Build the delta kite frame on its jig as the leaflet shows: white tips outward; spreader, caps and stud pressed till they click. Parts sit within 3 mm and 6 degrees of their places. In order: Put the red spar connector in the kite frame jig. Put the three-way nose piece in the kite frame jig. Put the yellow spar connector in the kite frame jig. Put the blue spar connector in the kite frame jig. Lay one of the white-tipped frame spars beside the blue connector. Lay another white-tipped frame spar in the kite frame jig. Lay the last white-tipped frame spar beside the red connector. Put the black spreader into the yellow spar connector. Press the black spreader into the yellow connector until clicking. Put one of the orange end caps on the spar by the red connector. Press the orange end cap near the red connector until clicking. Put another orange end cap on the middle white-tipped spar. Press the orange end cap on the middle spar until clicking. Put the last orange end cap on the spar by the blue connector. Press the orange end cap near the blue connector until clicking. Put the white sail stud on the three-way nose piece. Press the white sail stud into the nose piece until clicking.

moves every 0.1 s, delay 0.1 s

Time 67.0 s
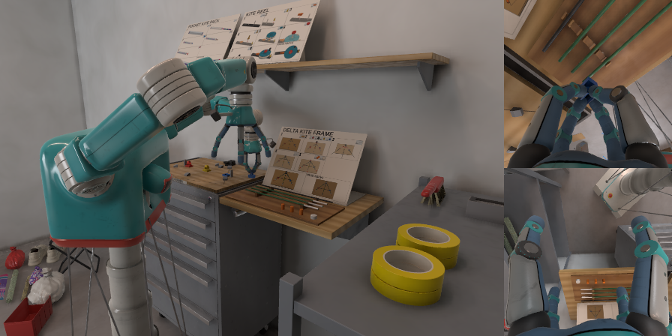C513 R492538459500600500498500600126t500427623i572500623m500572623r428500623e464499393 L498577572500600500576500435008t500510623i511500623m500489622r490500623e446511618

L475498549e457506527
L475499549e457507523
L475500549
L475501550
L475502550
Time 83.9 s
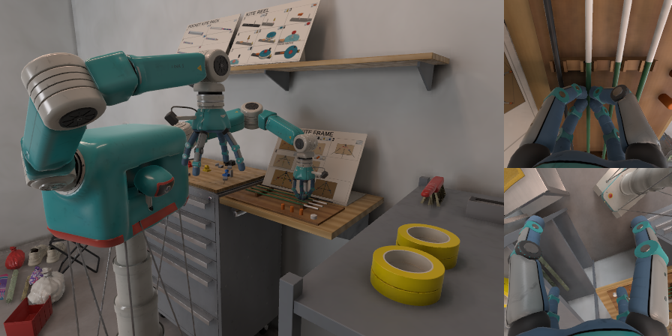C513 R477538427500600500535500594126t500427623i572500623m500572623r428500623e427499377 L549598544500600500507500400004t500509621i508500622m500492621r491500622e499523591

L499493500i461500458
L499491500r538500460
L499492500
L499495500
hold
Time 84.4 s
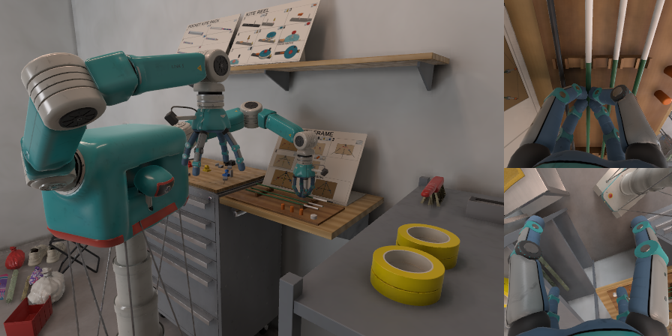C513 R477538427500600500535500594126t500427623i572500623m500572623r428500623e427499377 L549595544500600500507500400003t500509621i508500622m500492621r491500621e498522591

hold
L500495500
L500490501
L499484500
L499479500
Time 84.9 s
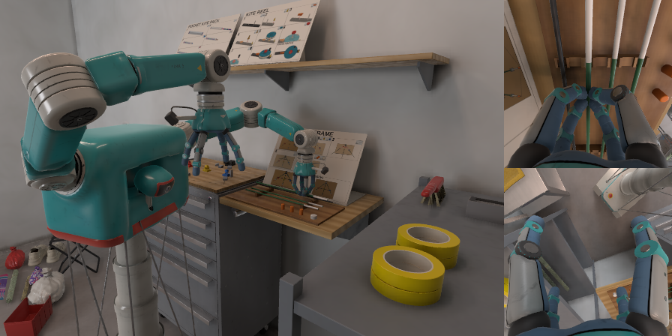C513 R477538427500600500535500594126t500427623i572500623m500572623r428500623e427499377 L549593544500600500507500400003t500509621i508500622m500492621r491500621e498521591

L499477500
L499478501
L499483501
L499489501
L499494500
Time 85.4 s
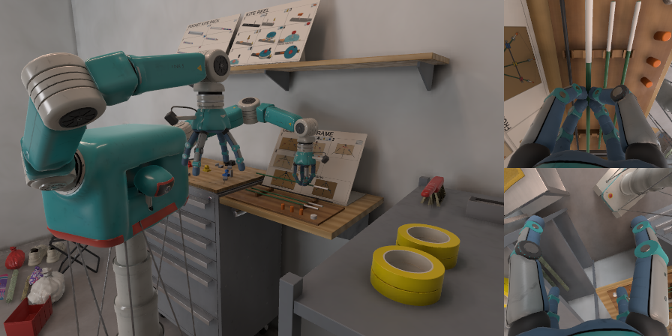C513 R477538427500600500535500594126t500427623i572500623m500572623r428500623e427499377 L549583544500600500507500400003t500509621i508500622m500492621r491500621e496518592

hold
hold
hold
B497500501
B487500503
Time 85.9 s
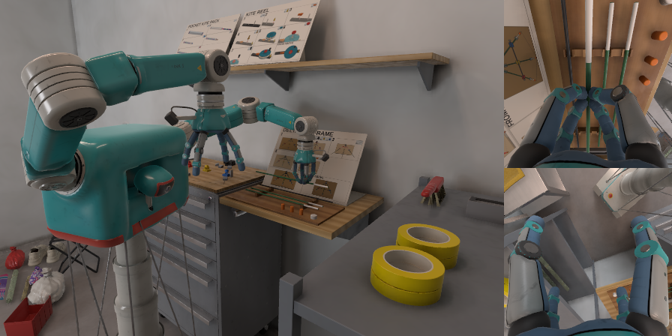C513 R477538427500600500535500594126t500427623i572500623m500572623r428500623e427499377 L549582544500600500507500400003t500509621i508500622m500492621r491500621e496517592

B473500507
B460500509
B451500511
B444500514
B441501517
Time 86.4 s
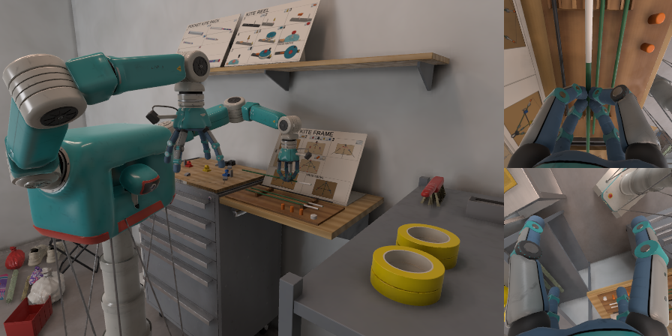C513 R462538435500600500533500595126t500427623i572500623m500572623r428500623e413498383 L532582553500600500510500400003t500509621i508500622m500492621r491500621e478517600

B443501518
B447501519
B456501518
B468502517
B482502514
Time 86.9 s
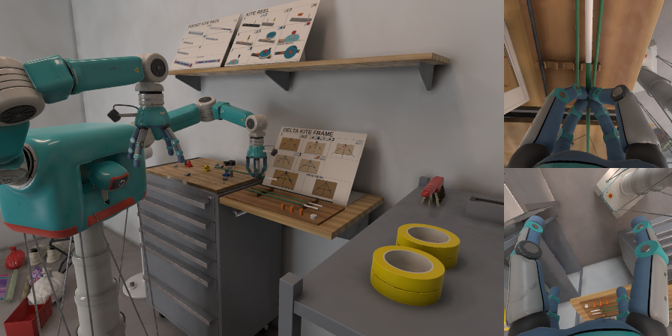C513 R437538446501600500529500596126t500427623i572500623m500572623r428500623e391498393 L502582567500600500513500401003t500509621i508500622m500492621r491500621e446517612

L503500499
hold
hold
hold
hold
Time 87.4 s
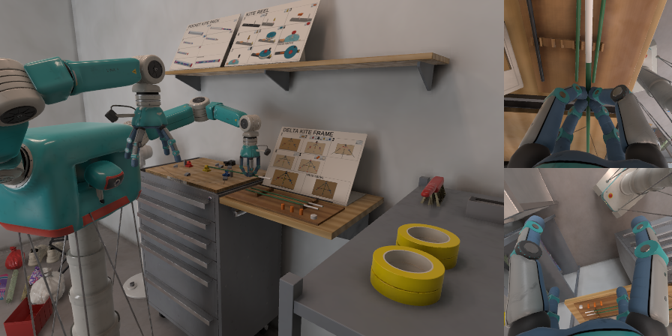C513 R435538449500600500527500596126t500427623i572500623m500572623r428500623e389499395 L497582572500600500516500401003t500509621i508500622m500492621r491500621e439517615

hold
Lt500473477i461501457m500537460r538501460
Li461501457r538501460
Li461501457r538501460
Li461501457r538501460
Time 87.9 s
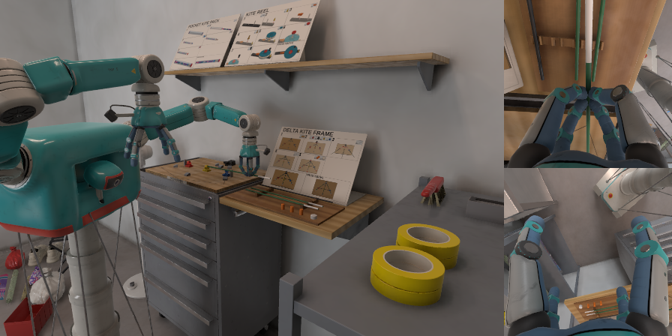C513 R435538449500600500527500596126t500427623i572500623m500572623r428500623e389499395 L496582572500600500516500401003t500509621i508500622m500492621r491500621e439517615

L498498500500501500500i461501457r538501460 B500500500
L495497499500504500500i461501457r538501460
L490495498500508500500i461501457r538501460
L486494496500512500500i461501457r538501460
L481492495500517500500i461501457r538501460
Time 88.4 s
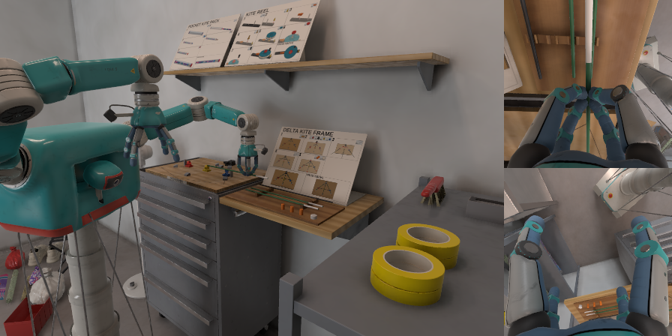C513 R434538449500600500527500596126t500427623i572500623m500572623r428500623e389499395 L494581571500600500509500400003t500509621i508500622m500492621r491500621e438517616

L475491494500522500500i461501457r538501460
L470491492499526500500i461501458r538501461
L467492491499528500500i461501458r538501461
L467494491500528500500i461501458r538501461
L469497492500527500500i461501458r538502461
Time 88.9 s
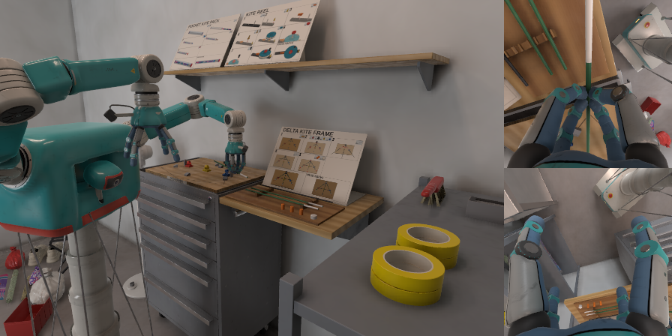C513 R435538449500600500526500596126t500427623i572500623m500572623r428500623e389499395 L481578567500600500467500406003t500509621i508500622m500492621r491500621e433515622

L473499493500524501500i461501458r538502461
L478500495500520501500i461501458r538502461e495497504
L484500496500514500500i461501458r538502461
L489499497500509500500i461502458r538502461
L494499498500505501500i461502458r538502461
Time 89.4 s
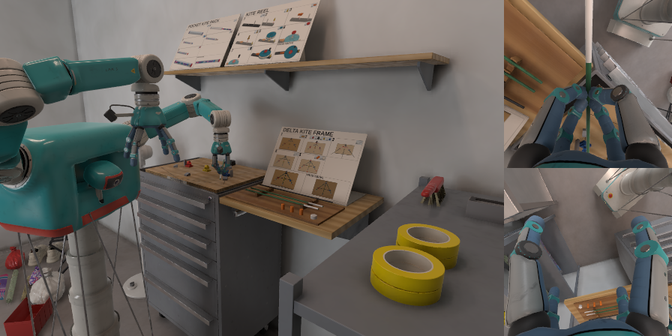C513 R435538449500600500526500596126t500427623i572500623m500572623r428500623e389499395 L468578564500600500432500427003t500509621i508500622m500492621r491500621e430514625

Li461502458r538502461
L499499500i461502458r538502461
Li461502458r538502461
Li461502458r538502461
L499500500499500499500t500473478i461502458r538502461
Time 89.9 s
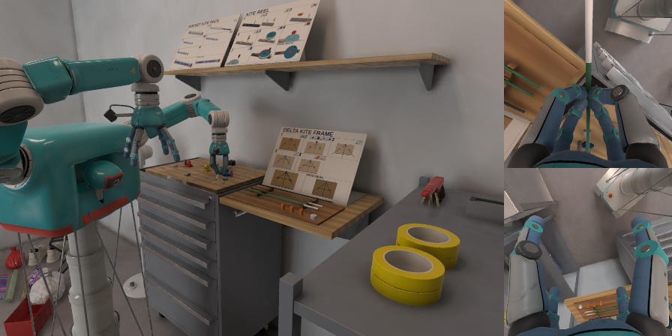C513 R435538449500600500526500596126t500427623i572500623m500572623r428500623e389499395 L466578563499600500429500430003t500509621i508500622m500492621r491500621e430514625

L499503500i461502458r538502461
L499509500498500500500i461502458r538502461
L499515500496500500500i461502458r538502461
L499520500496500500500i461502458r538502461
L499522500496500500500i461502458r538502461
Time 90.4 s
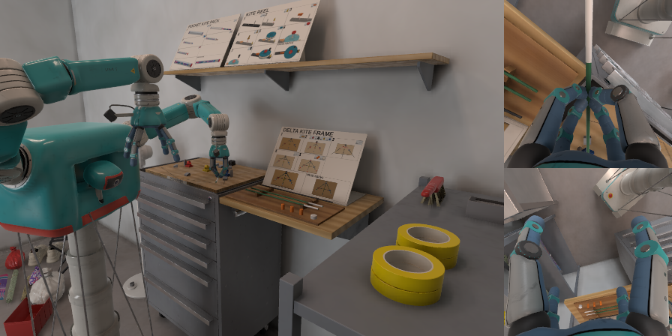C513 R435538449500600500526500596126t500427623i572500623m500572623r428500623e389499395 L466582563500600497429498430003t500509621i508500622m500492621r491500621e430516626

L500521500i461502458r538502461
L499519500i461502458r538502461
L499515500i461502458r538502461
L499510501i461502457r538502461
L499505501i461502457r538502461
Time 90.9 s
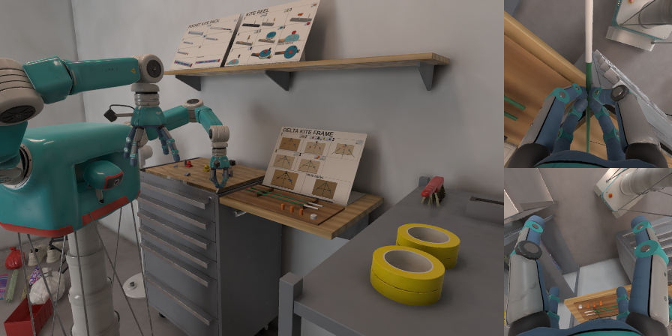C513 R435538449500600500527500596126t500427623i572500623m500572623r428500623e389499395 L466593563500600493429495430003t500509621i508500622m500492621r491500621e431520627

Li461502457r538502461
Li461502457r538502461
Li461502457r538502461
Li461502457r538502461
L500498501499500500500i461502457r538502461
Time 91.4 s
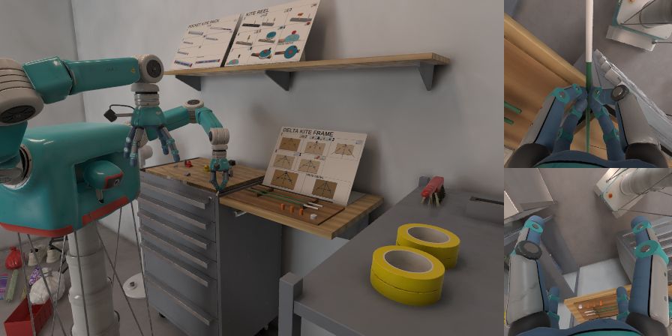C513 R435538449500600500527500596126t500427623i572500623m500572623r428500623e389499395 L466595563500600493429495430003t500509621i508500622m500492621r491500621e431521627

L500499504i461502457r538502461
L499499507i461502457r538502461
L499499509i461502457r538502461
L499499509i461502457r538502461
L500499508i461502457r538502461
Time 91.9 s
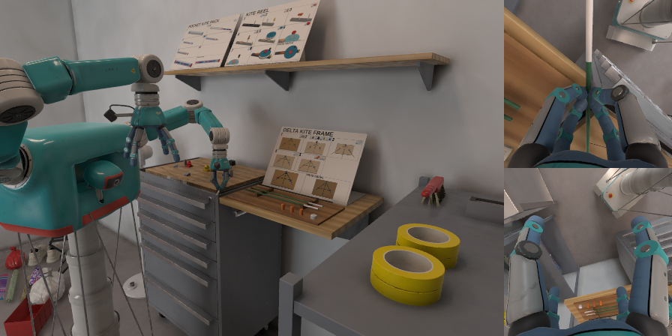C513 R435538449500600500526500596126t500427623i572500623m500572623r428500623e389499395 L466595565500600492429495430003t500509621i508500622m500492621r491500621e430521628

L500498507i461502457r538502461
L500498505i461502457r538502461
L499499506i461502457r538502461
L499499509i461502457r538502461
L499499513i461502457r538502461
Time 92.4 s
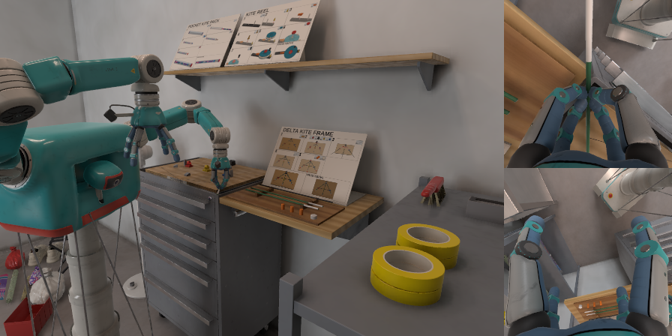C513 R435538449500600500526500596126t500427623i572500623m500572623r428500623e389499395 L466595569500600493429495430003t500509621i508500622m500492621r491500621e427521630

L500498518i461502457r538502461e489497508
L500498524i461502457r538502461e485497511
L500498530499500500500i461502457r538502461e481499514
L500498535i461502457r538502461
L500498536499500500500i461502457r538502461
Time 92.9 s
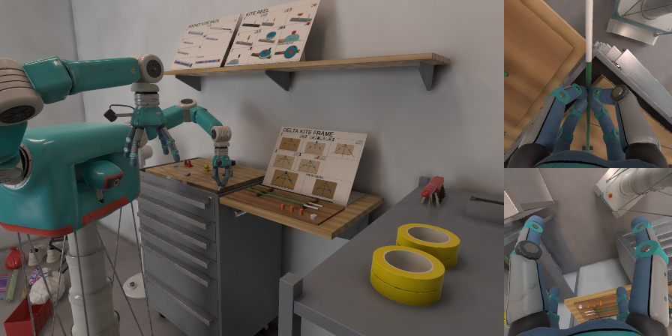C513 R435538449500600500526500596126t500427623i572500623m500572623r428500623e389498395 L467595580500600492429494430003t500509621i508500622m500492621r491500621e420520636

L500498537i461502457r538502461
L500498537499500500500i461502457r538502461
L500498534i461502457r538502461
L500499529i461502457r538502461
L500498523i461502457r538502461
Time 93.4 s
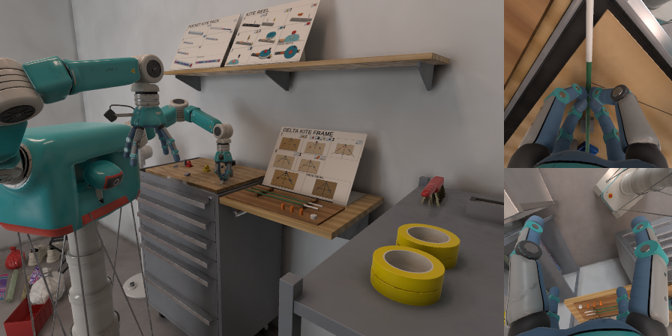C513 R435538449500600500526500596126t500427623i572500623m500572623r428500623e389498395 L467594600500600490429493430003t500509621i508500622m500492621r491500621e408520643

L500498516i461502457r538502461
L500499508i461502457r538502461
L500499503i461502457r538502461
Li461502457r538502461
Li461502457r538503461
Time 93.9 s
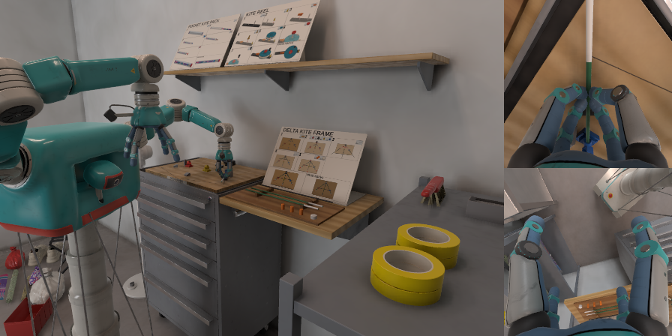C513 R435538449500600500527500596126t500427623i572500623m500572623r428500623e389498395 L467594607500600490429493430003t500509621i508500622m500492621r491500621e405520644

L499499500499500500500i461502457r538503461
Li461502457r538503461
Li461502457r538503461
Lt500485490i475502482m500523483r523502484
Lt500499500i499500500m500501500r501500500
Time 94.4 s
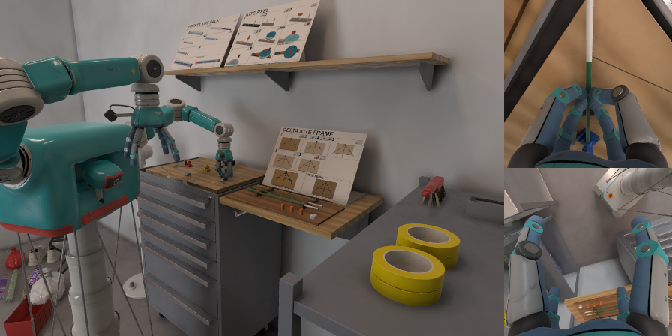C513 R435538449500600500527500596126t500427623i572500623m500572623r428500623e389498395 L467594607500599490429493430003t500509621i508500622m500492621r491500621e405520644

Lt500501500i501500500m500499500r499500500
Lt500502499i502500499m500498499r498500499
Lt500502499i502500499m500498499r498500499
Lt500502499
hold
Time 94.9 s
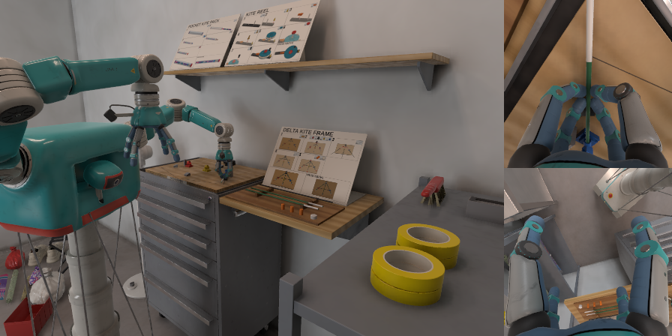C513 R435538449500600500526500596126t500427623i572500623m500572623r428500623e389498395 L467594607500599490429493430012t500513621i512500623m500488622r487500622e405520644

hold
L499497499
L499494497
L500490492501500500500
L499486485502500500500
L499485478503500500500t500500501i504500500m500497500r498500500
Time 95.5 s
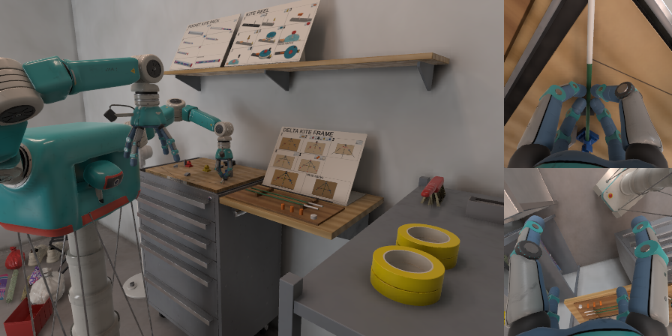C513 R435538450500600500526500596126t500427623i572500623m500572623r428500623e389498395 L467592605500600490429493430013t500514621i512500622m500488622r487500622e405520644

L499486470503500500500t500502502m500496501r497500501
L498489465503500500500t500499503i499500501m500501502r502500502
L498490463504500500500t500498501r502500501
L498491466504500500500t500496500r504500500e522494485
L498493470t500492496i490500495m500510495r510500495
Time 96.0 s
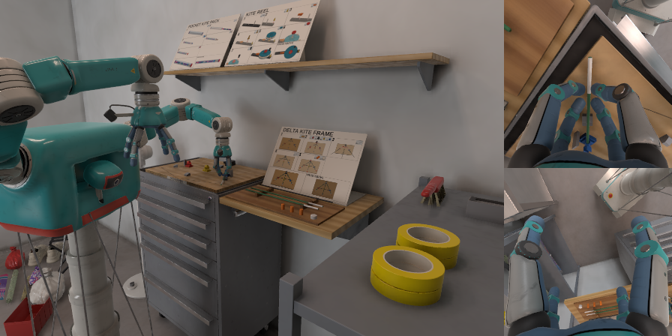C513 R435538449500600500527500596126t500427623i572500623m500572623r428500623e389498395 L467586589500600496429497430014t500514623i513500623m500486623r486500623e414519639

L498494478502501500500t500499500i498500499m500502499r501500500
L499496486t500501501i501500501r499500501
L500497492i503500502m500497502
Lr499500501
hold
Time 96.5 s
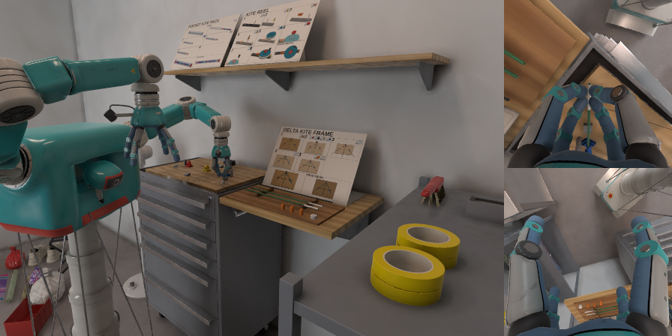C513 R435538449500600500526500596126t500427623i572500623m500572623r428500623e389499395 L467584578500600500428500430008t500511623i511500623m500490622r489500623e422517634

hold
L499503499
L499508496
L498515494501500499500
L499520493
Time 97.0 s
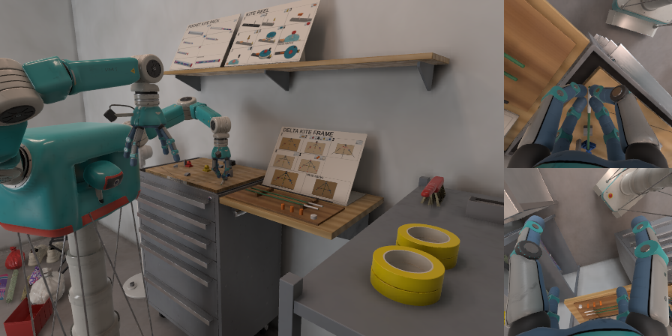C513 R435538449500600500526500596126t500427623i572500623m500572623r428500623e389499395 L467586577500600500428500430009t500511623i511500623m500489623r489500623e422518633

L499520496
L499518501
L499510510
L499502517
L499499520
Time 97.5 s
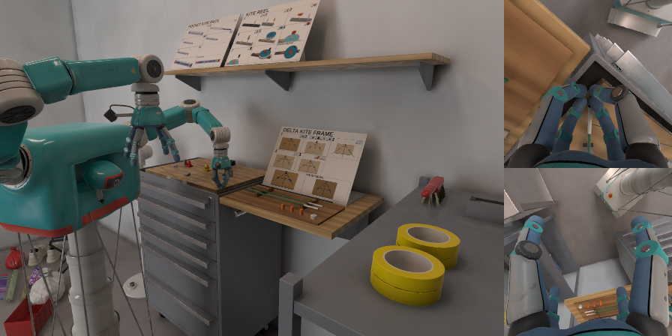C513 R435538449500600500526500596126t500427623i572500623m500572623r428500623e389499395 L466595577500600501428501430009t500511623i511500623m500489623r489500623e425521633

L500499520
L500499519
L500498517
L500498514
L499499510
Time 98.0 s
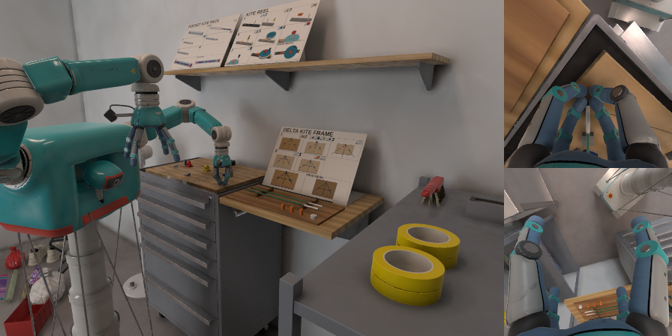C513 R435538449500600500527500596126t500427623i572500623m500572623r428500623e389499395 L467595588501600500428501430009t500511623i511500623m500489623r489500623e418521637

L499499509
L500499509
L500499511
L499498512
L499498511
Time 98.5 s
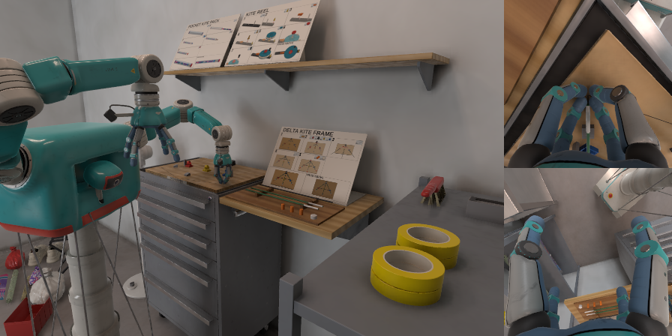C513 R435538449500600500527500596126t500427623i572500623m500572623r428500623e389499395 L467596593501600501428501430009t500511623i511500623m500489623r489500623e415521639

L499498509
L500497502
L500494495
L500486493
L499479494
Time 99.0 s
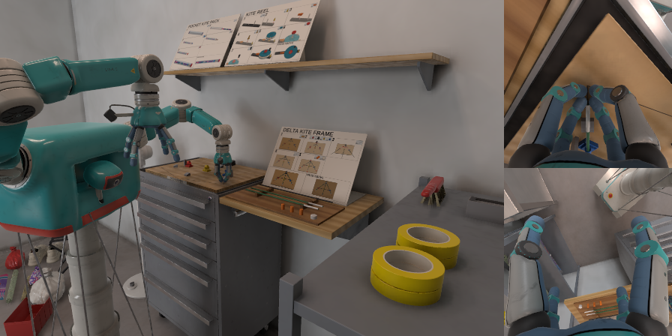C513 R435538449500600500527500596126t500427623i572500623m500572623r428500623e389499395 L467594596501600501428501430009t500511623i511500623m500489623r489500623e413521640

L499476497
L499475499
L499480500
L499487500
L500493500
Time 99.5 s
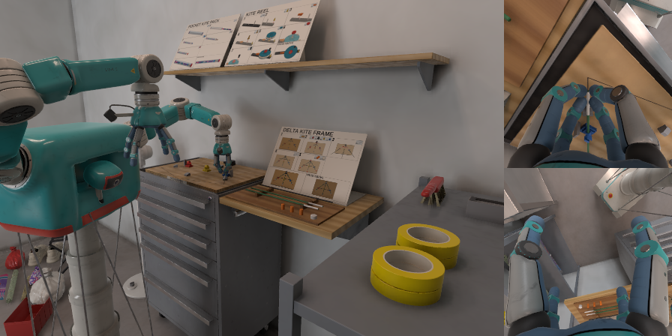C513 R435538449500600500527500596126t500427623i572500623m500572623r428500623e389499395 L466583594501600500428501430009t500511623i511500623m500489623r489500623e412519640

hold
hold
hold
B504500496
B517500483
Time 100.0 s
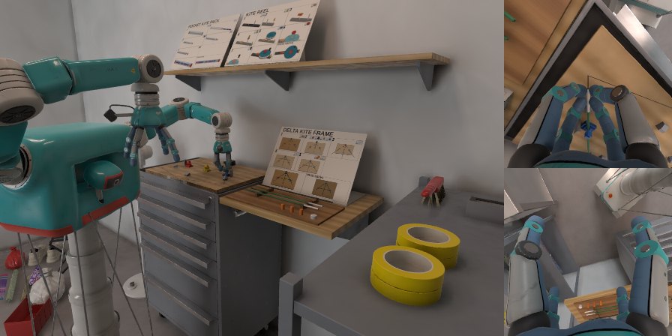C513 R435538449500600500527500596126t500427623i572500623m500572623r428500623e389499395 L467582594501600501428501430009t500511623i511500623m500489623r489500623e412518640

B532499465
R505501496 B543498453
L504500497 B546499448
B542498452
B532497469
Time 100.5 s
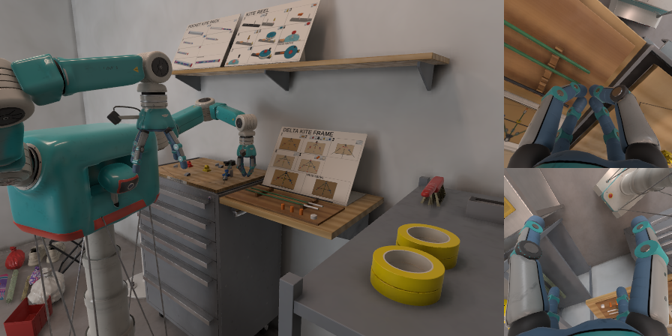C513 R444538431500600500540500591126t500427623i572500623m500572623r428500623e391499386 L497582570500600500419501442009t500511623i511500623m500489623r489500623e444519626

L497498501 B516495493
R496498503
L494497505
hold
hold
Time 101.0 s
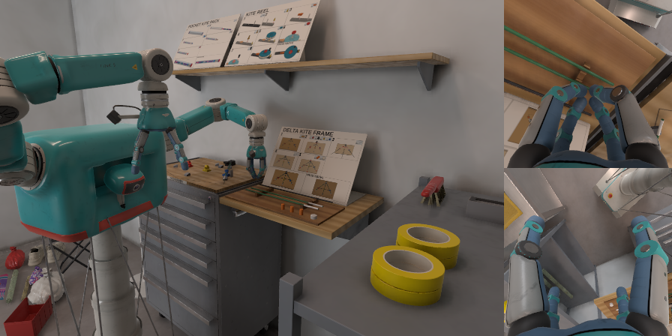C513 R446538428501600500543500590126t500427623i572500623m500572623r428500623e392498382 L504582564501600500417501444009t500511623i511500623m500489623r489500623e459518619

hold
hold
hold
hold
L500499500
